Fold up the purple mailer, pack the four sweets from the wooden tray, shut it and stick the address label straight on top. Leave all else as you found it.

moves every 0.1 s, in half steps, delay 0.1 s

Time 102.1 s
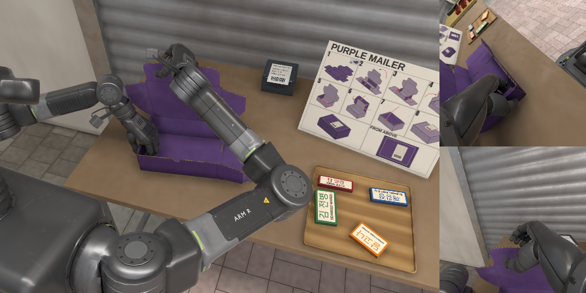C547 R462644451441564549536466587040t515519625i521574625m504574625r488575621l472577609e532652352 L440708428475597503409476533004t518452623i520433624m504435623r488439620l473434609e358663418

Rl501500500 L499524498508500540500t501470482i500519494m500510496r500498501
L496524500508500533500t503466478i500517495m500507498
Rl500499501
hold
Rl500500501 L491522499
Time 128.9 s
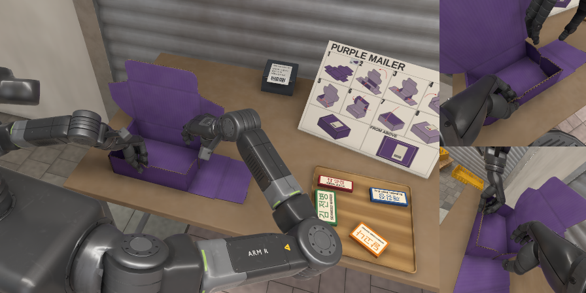C547 R489687414491597522427478565051t515514625i521580625m504579626r488580621l472582609e544661322 L444704411523594473459484410000t516460624i522448625m505448624r488450621l472450610e346676410

R558498472518536513500
R557500470515536512500
R548502463515534512500
R542506452515534512500
R529508446517534511500
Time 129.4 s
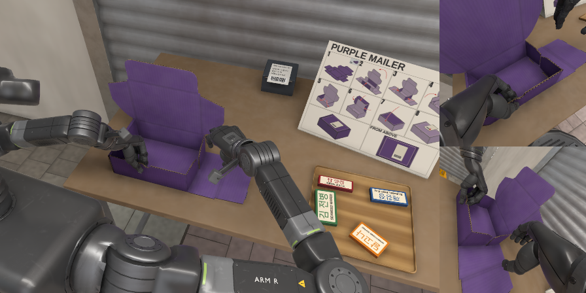C547 R502687407490592538453462579051t515514625i521580625m504579626r488580621l473582609e548655298 L444704411523594473459484410000t516460624i522448625m505448624r488450621l472450610e346676410

R521510443515534512500
R511510449512528510500
R506510457509522507500
R506510464508520505500
R505514468508520505500
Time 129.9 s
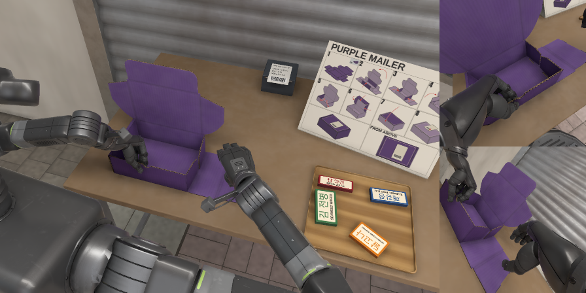C547 R506689395494586550475450583051t515514625i521579625m504579626r488580621l473582609e547646281 L444704411523594473459484410000t516460624i522448625m505448624r488450621l472450610e346676410

R504522471509520507500
R505528473509520507500
R502534476509522507500
R501550485510524509500
R499562492510522509500e465606468
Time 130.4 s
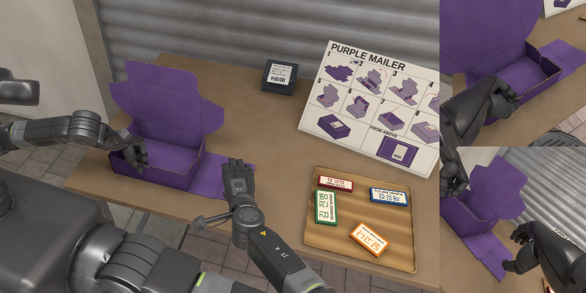C547 R507697389498582558493442581051t515514625i521580625m504579626r488580621l473582609e545648276 L444704411523594473459484410000t516460624i522448625m505448624r488450621l472450610e346676410

R501546497506514504500e469584475
R500520500e485538488
Re498506501
R498500501500500500500
hold
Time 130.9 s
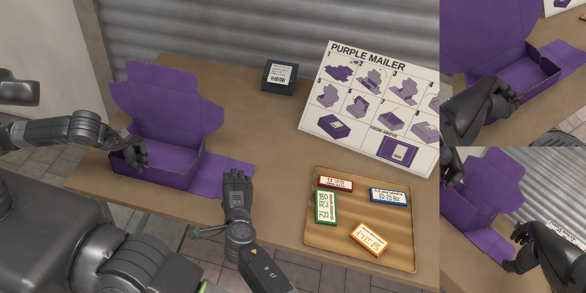C547 R507703389500580560499440580051t515514625i521579625m504579626r488580621l473582609e541659272 L444704411523594473459484410000t516460624i522448625m505448624r488450621l472450610e346676410

hold
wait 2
R499500503
R500500504
hold
hold
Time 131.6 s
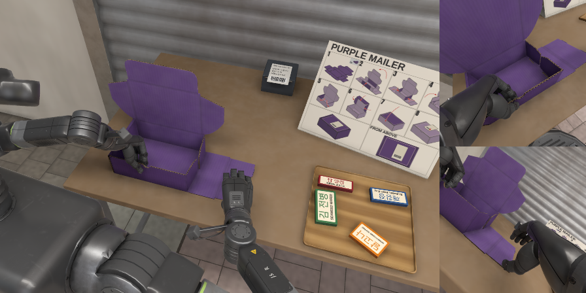C547 R507703389500580560500440580051t515514625i521579625m504579626r488580621l473582609e541660272 L444704411523594473459484410000t516460624i522448625m505448624r488450621l472450610e346676410

hold
R499500503 L500500504491500503500
R500500504 L502486512481500507500
L504474518478500508500
R501498504500498500500 L505466519479500506500
